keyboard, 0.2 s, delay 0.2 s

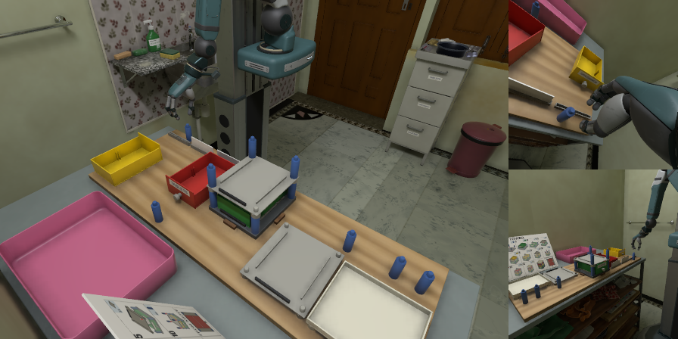R -244 529 970, 0 100 0, -84 0 -54, 33, tips 15 23 124, 24 71 125, 7 71 125. Base. Camera 1486, 1 63 78, 100 -2 0

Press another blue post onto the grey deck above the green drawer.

> d7 f13 s9 q2
